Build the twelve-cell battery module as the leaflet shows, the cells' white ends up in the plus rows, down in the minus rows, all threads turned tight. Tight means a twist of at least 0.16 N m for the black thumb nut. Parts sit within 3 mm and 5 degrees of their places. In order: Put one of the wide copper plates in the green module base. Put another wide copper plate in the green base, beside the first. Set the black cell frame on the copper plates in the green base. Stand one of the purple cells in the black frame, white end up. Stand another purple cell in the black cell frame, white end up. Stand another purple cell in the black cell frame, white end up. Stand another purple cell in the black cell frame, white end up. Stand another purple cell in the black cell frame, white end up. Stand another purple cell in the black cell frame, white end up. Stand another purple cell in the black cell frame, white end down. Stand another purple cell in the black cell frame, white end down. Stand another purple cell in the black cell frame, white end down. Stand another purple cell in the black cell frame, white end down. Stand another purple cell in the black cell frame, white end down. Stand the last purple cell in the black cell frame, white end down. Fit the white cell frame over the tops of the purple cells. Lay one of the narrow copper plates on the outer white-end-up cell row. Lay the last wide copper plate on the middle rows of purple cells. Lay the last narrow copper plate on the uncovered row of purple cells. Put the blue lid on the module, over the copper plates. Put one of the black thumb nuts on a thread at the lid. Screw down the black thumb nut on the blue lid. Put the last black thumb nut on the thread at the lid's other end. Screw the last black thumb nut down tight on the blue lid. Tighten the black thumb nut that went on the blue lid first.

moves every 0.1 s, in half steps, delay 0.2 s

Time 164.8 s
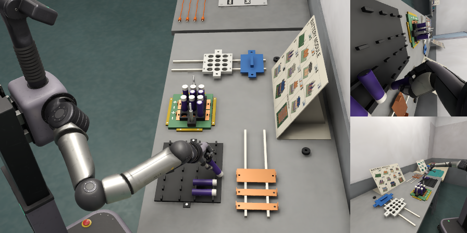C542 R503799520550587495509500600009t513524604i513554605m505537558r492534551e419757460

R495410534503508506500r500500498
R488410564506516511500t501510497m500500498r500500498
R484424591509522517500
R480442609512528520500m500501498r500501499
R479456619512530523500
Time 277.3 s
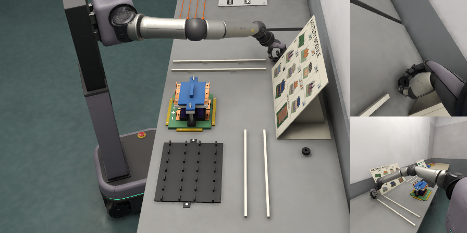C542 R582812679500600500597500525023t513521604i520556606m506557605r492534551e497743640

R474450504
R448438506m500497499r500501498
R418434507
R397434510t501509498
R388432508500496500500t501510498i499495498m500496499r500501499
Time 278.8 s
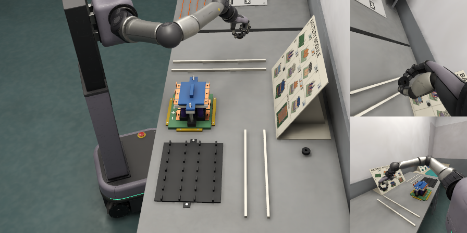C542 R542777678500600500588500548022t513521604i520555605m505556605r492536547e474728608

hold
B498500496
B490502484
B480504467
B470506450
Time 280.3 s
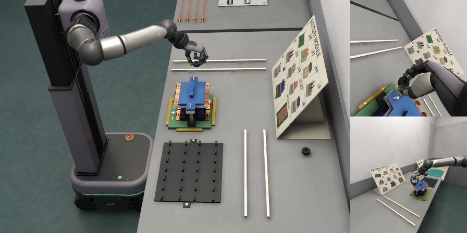C542 R496776632500600500599500514022t513521604i520555605m505556605r492536547e409728590

hold
hold
hold
hold
hold
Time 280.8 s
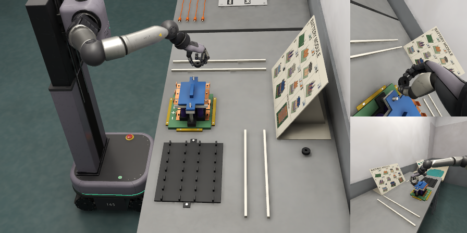C542 R497777632500600500599500514022t513521604i520555605m505556605r492536547e410728590

R499498502500492500500
R497498500500484500500
R497498497500474500500
R495498496500466500500
R495498493500458500500
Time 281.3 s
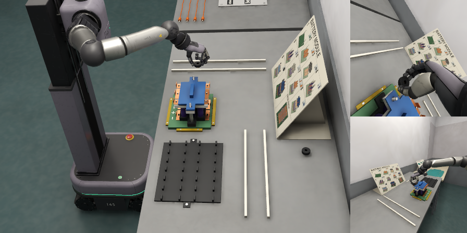C542 R497777632500600500598500522022t513521604i520555605m505556605r492536547e409728590

R495498493500454500500
R495498493500454500500
R494498495500454500500
R494498495500454500500
R494496495500454500500
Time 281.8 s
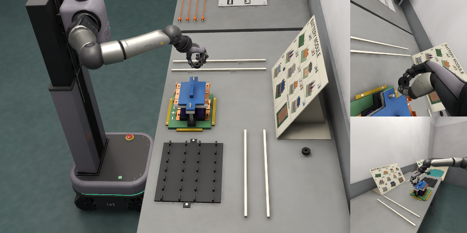C542 R496776630500600500585500552022t513521604i520555605m505556605r492536547e408731589

R494496495500454500500
R494498495500454500500
R495498493500454500500
R495498493500454500500
R495496493500454500500
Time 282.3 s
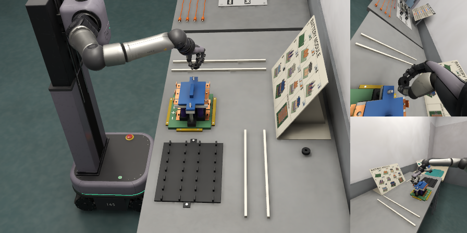C542 R495776628500600500563500578022t513521604i520555605m505556605r492536547e411732590

R494498495500454500500
R494498495500454500500
R494498495500454500500
R494498495498454499500t500512497i498493498m501494498
R494498495498454499500
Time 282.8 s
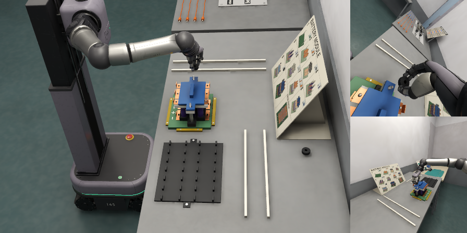C542 R494776627500600500533500594022t513521604i520555605m505556605r492536547e416732592

R495498493500454500500e530506517
R495498493500454500500e532506518
R495498493500454500500e533506519
R494498495500454500500e531506519
R494496495500454500500e534502522
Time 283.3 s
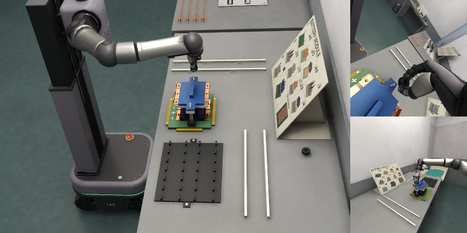C542 R493776625500600500499500600022t512521604i519555605m506556605r492536547e423733596

R492498494499456502500
R494498495499456502500
R494504495499460502500
R495520496500470500500
R496534499498482499500
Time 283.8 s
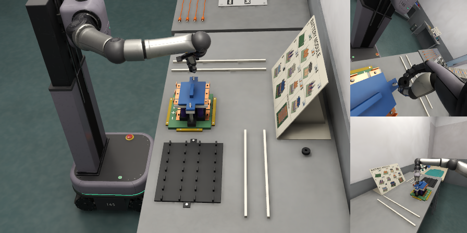C542 R492776623500600500466499594022t512521604i519555605m506556605r492536547e430733601

R497530500
R497516503
hold
hold
R499498502
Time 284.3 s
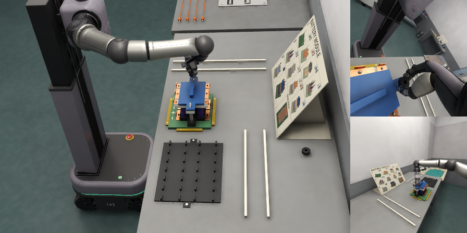C542 R491781623500600500459500591022t512521604i519555605m506556605r492536547e431735601

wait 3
R499498504500498500500
R501500508
R502500514
R503502515
R501506511
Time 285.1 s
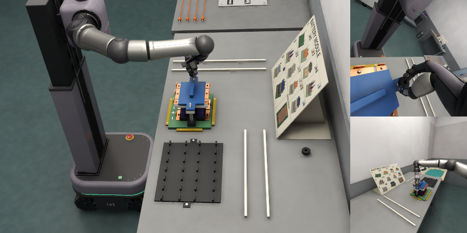C542 R492781624500600500458500591022t512521604i519555605m506556605r492536547e431735602

R501510506
R499512502
R499512502
R499512502
R499514502
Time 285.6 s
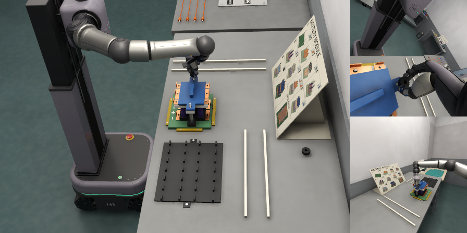C542 R492783625500600500458500591022t512521604i519555605m506556605r492536547e432735602

R499512502
hold
R499502502
hold
hold
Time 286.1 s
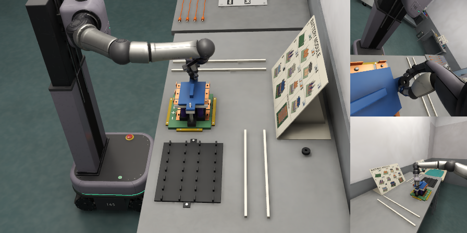C542 R492786625500600500458500591022t512521604i519556605m506556605r492536547e432736602

R499500502500502500500t502516496i499492498m499492498
R499500502500504500500t502520493i499489497m499490496
R500500503500510500500t502521493
R500500503500522500500
R500498503500540500500
R502500501500574500500
R502500501500604500500e419504445
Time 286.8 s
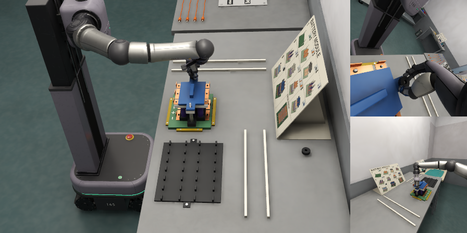C542 R492786625500600500466500594021t512522604i520555605m505556605r492536547e429736600

R500500500500624500500
R501500498500630500500
R503500500500632500500
R503500500500630497500
R501500498500624497500e439502480
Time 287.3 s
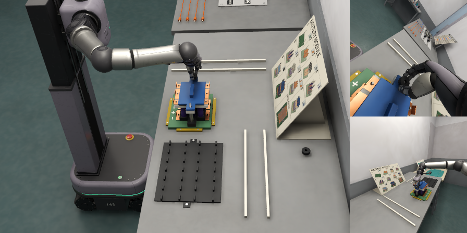C542 R492786625499600499543501590021t513522604i520556605m505556605r492536547e411736589

R503500497500620497500
R503500497501618498500
R503500497500618500500
R501500496498622499500
R501500496498628499500
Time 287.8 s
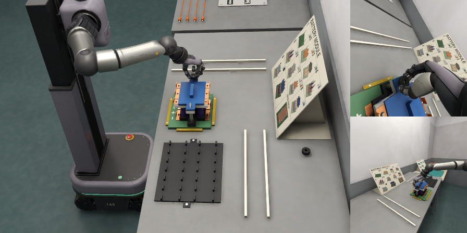C542 R492786625499600500598501522021t513522604i520556605m505556605r492536547e403734587

R501500496498632499500e572464535
R499500494498632499500
R498500496497632500500
R498500496497632500500
R497500497499614502500m500493498
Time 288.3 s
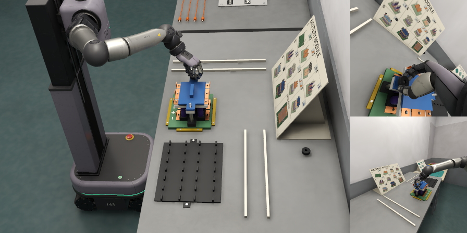C542 R492786625500600501575501434021t514521604i520555605m505555604r492536547e418727594

R497500497499588502500e558492546
R495500496499554502500
R495500496
hold
hold
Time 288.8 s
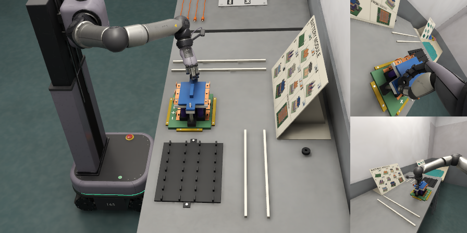C542 R492786625501600500517500401021t513521604i520554605m505555605r492536547e429724603

R497498500500500500500
hold
hold
hold
hold
R499498502500500500500
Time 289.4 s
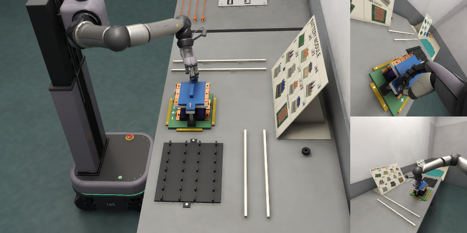C542 R492786625502600500515500401021t513521604i520554605m505555605r492536547e429724604

hold
hold
hold
R499498502500500500500
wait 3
R498500499500498503500t500515496i499493498m500494498
R495500496499492504500t500505499i500498499m500498499
R495500496499482504500t500499500i500501500m500501500
R497500497500466503500t500498500i500503500m500503500
R497500497502434501500t499498499i500504500m500504500
R497500500500400500500t499497499i500505500m500505500e431520445
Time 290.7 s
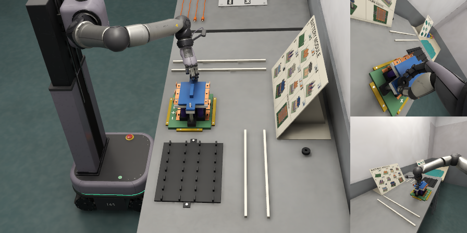C542 R492786624500600500521500402025t514518604i520555605m505555605r492536547e428724602

R496498502500378500500t499498500i500505500m500504500r500499504
R497498503500370500500r500497505
R497498503500368500500t500501500m500502500r500498506
R499498504501368498500t500502500r500499505
R499498504501370498500
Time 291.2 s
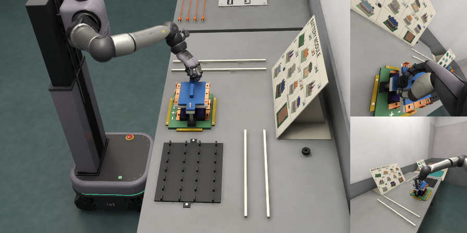C542 R492786624499600500583501444034t513515604i520562605m505561605r492534551e411729591

R499498502501376498500r500500502
R502496501501380498500
R502496501503384497500r500500501e504518498
R502498501503384497500
R500500500501380498500
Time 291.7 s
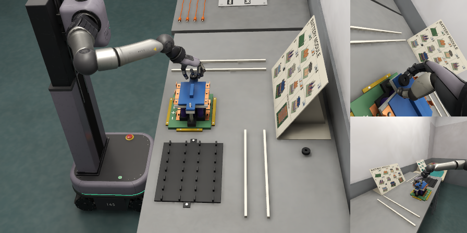C542 R492786624498600500594502533033t513516604i520563605m505562605r492534555e403735587

R500498503501376498500
R501498506501370498500
R499496504501368498500e596506544
R499496504501368498500
R499498504503380500500
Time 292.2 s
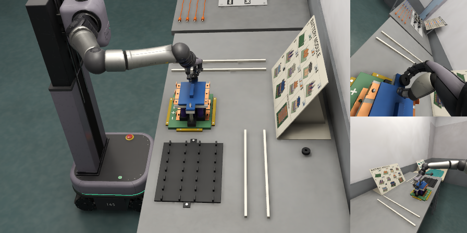C542 R492786624499600499532501595034t513516604i520563605m505563605r492534555e417735592

R499498504503406500500
R497498503500438500500
R497498500498468499500
hold
hold
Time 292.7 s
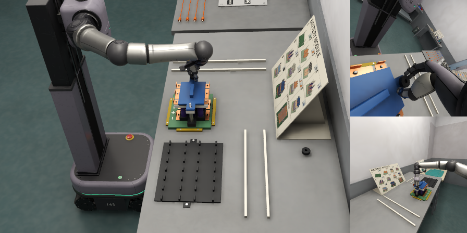C542 R492786624500600501461499592033t513516604i520562605m505563605r492534555e431736601

hold
hold
R499498504t500504500i500496500m500496500
R499500504499502502500
R498500506499510502500t500504500i500496500m500496500
R499500504500522500500t500503500i500496500m500501500
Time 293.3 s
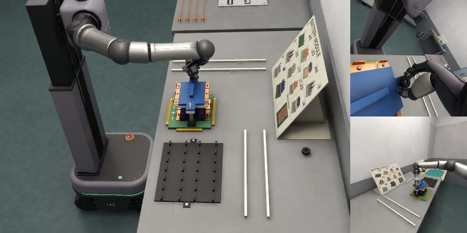C542 R492786624500600500458500591028t513519604i520560605m505561605r492534555e432736602

R499498502498546499500t500503500i500496500m500502500
R499498502498580499500t500503500i500501500
R499498502498610499500t500499500i499499500m499500500
R499500502500626500500t500505499i499495499m500496499r500500499e398504441
R499498502501630498500t501513496i498491498m500492498r500500498
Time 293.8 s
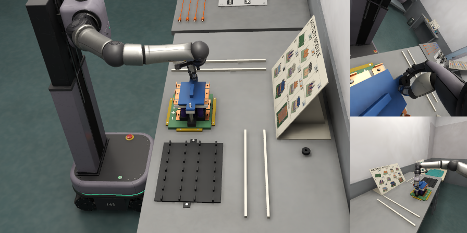C542 R492786624500600499499501600026t513522604i521559605m505562605r492534555e423735595

R500498503501628498500t502520494i498488497m500490497r500500497
R502498501500626497500t502518494
R503498500500620497500i498487497m500490497r500500498
R503498500500618497500r500500498e462496490
R503498500500616497500r500500498
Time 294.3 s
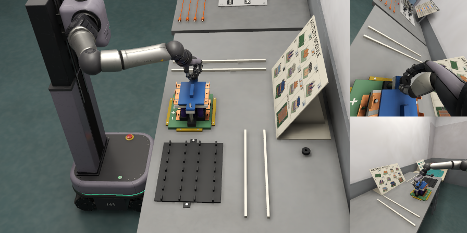C542 R492786625499600499580502560021t514525604i521557606m505559605r492534552e405735587

R503498497500616497500r500500498
R503498497498620499500
R503498497498626499500t500518494r500501498
R501498496498630499500e574454539
R501498496497632500500
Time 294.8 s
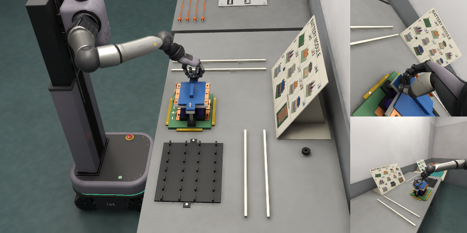C542 R492786625499600500597501478021t514524604i521557606m506559605r492534550e407730589

R499498494497614500500i498489496r500501498e581468550
R499498494497586500500
R497498495497560500500
R497498495497548500500
R495498496496546502500
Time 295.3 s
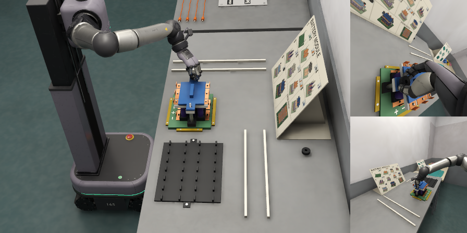C542 R492786625500600501556501417021t514523604i521555605m506558605r492535547e421724598

R495498496497546503500
R495498496499548502500
R495498496499548502500
R495498496499538502500e525502520
Ri498491498m499493498r500501500
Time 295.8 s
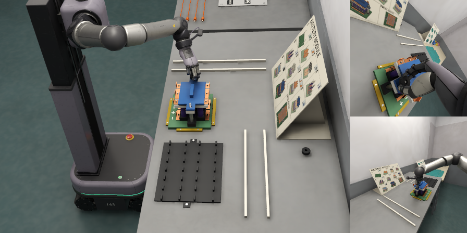C542 R493786625500600501525501403021t513523604i521555605m506557605r492535547e428722603

hold
hold
R493498497499502502500
hold
hold
R497498500500500500500
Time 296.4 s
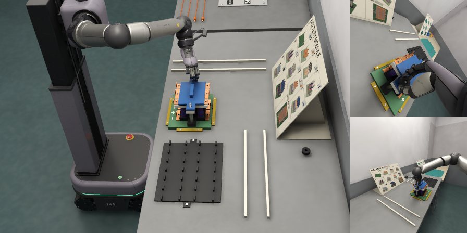C542 R493786625500600500515500401021t513523604i521555605m505558605r492536547e430722605

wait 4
R499498502500500500500
hold
hold
hold
R496498499497498503500t501512496i498495498m500495498
R493498497497492503500t500502500i500499500m500499500
R493498497497482503500t500499500i500501500m500501500
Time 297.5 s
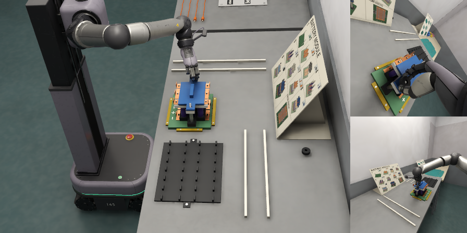C542 R493786625501600501516501401021t512523604i521555605m505558605r492536547e430722605

R493498497499466502500t500498500i500502500m500503500
R494498498499434502500t499498500i500504500m500504500
R496498499499402502500t499497500i500506500m500505500r500499501e431516445
R497498500500378500500t499497500m500502500r500499504
R499498502500370500500i499503500r500498505
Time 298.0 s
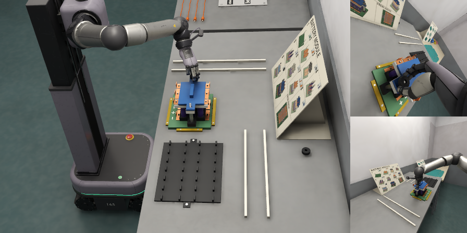C542 R492786624499600500540500409029t513518605i521559606m505561605r492536547e423722599

R499498504500368500500r500498506
R499498504500370500500i499500500r500499504
R499498504501374498500t500501500r500500503
R500498500501380498500e456540478
R502498501501384498500
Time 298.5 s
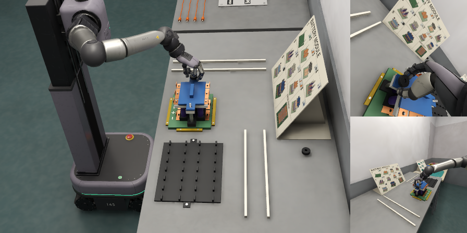C542 R492786625498600499598501480034t513516605i520563606m505562605r492534554e405731588

R502498501501386498500m501500500r500500501
R502496501501384498500
R502496501501380498500
R502498501502376501500
R500498503503372500500
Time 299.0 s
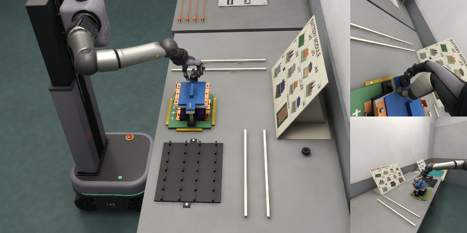C542 R492786624499600499579501562033t513517605i520562606m506562605r492534555e406734588

R501498506503370500500e591506543
R501498506503368500500
R499498504501378498500
R499498504501402498500
R497498503500434500500
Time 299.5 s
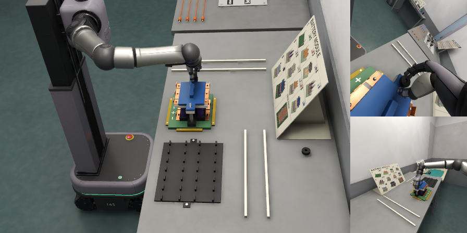C542 R492786624499600500496500600033t513517605i520562606m506563605r492534556e425735597

R499498502499466502500
hold
R499498502
R497498503498500499500
hold
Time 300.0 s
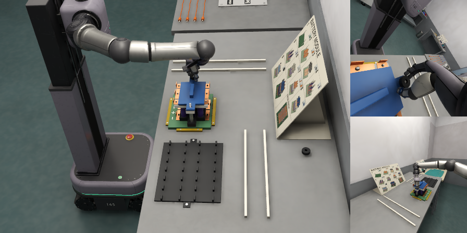C542 R492786624499600500458499591033t513517605i520562606m506563605r492534556e432735602

hold
R499498502500500500500
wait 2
Rt500505500i500494500m500495500
R499498502500504500500
R499496502500512500500t500505500i500494500m500495500
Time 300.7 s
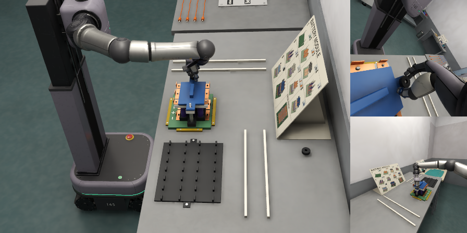C542 R492786624500600500458500591033t513517605i520562606m506562605r492534556e432735602

R499496502500522500500t500505500i500494500m499500500
R498498499500544500500t500503499i500497499m499498499
R498498499498578499500t501510497i499494498m500494498r500500498e438502453
R498498499498608499500t502515495i498492497m500492497
R499498502498626499500t503515495i498490497m500491497r500500497
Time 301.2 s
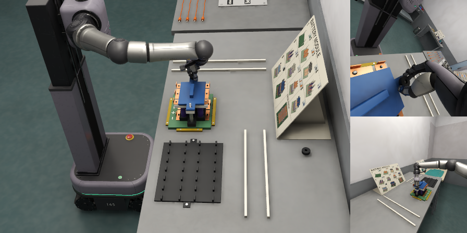C542 R492786624499600500474500597024t512522605i521557606m505559605r492534556e427735598

R499498502501630498500t503516495i498488497m500490497
R499498502501630498500t502517494i498487496m500489496r500500498
R500498500501628498500r500500498e423502471
R500498500501622498500r500500498
R500498500500616497500r500500498
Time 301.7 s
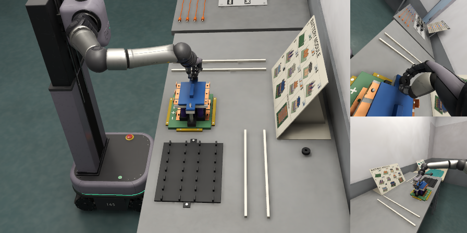C542 R492786624499600499561502579021t513524604i521557606m506558605r492534552e407734588

R500498500500612497500
R500496500498614499500r500500498
R501498498498618499500
R501498498498626499500e551462526
R500498497497630497500t502518494r500501499
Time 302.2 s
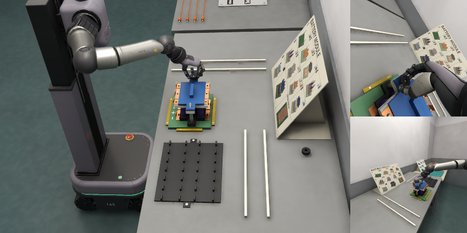C542 R492786625499600500600501506021t513524604i521557605m506558605r492534549e404731588

R500496497497634497500
R500496497497634500500
R500496497497634500500m499492498r500501499e597470570
R500496497497618500500
R498498499497592500500
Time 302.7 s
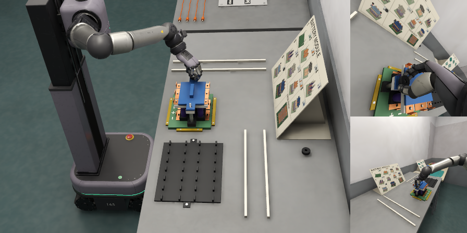C542 R492786625499600501562501421021t514522604i521556605m506556604r492535548e422721599

R497496497497560500500
hold
Rt500521493i498490497m500494497
hold
hold
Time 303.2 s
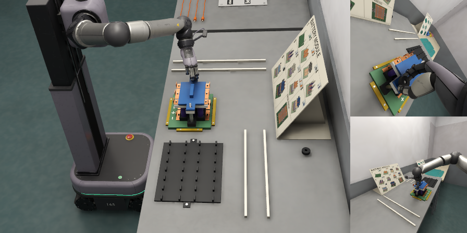C542 R492786625500600500513500401021t514521604i520555605m505555605r492536547e430720606

R497498500500500500500
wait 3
R496496499500496500500t500513497i499494499m500496499
R497496497499492502500t500502500i500499500m500499500
R497496497499480502500t500499500i500501500m500501500
R497498497499466502500t500498500i500503500m500503500
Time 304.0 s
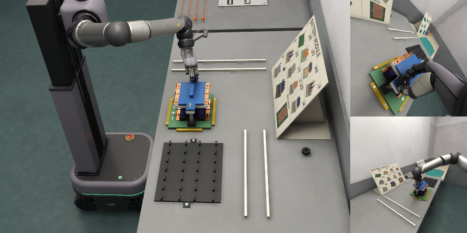C542 R492786625500600500514500401023t513521604i520555605m505556605r492536547e430720606

R497498500500432500500t499498500i500504500m500504500
R497500500502400501500t499497500i500504500m500504500e431516442
R496498502502376501500t499498499m500502500
R496498502500368500500
R497498503501366498500i500502500m500501500r500499503
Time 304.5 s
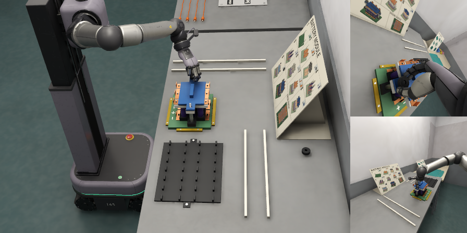C542 R492787624499600500561501421032t514516605i520560605m505560605r492536547e420722597

R499498504501368498500t499500500r500498505
R500498503501374498500r500498506e430550462
R502498501501380498500r500499505
R502498501501384498500
R502498501501386498500t500501500m501501500r500500502
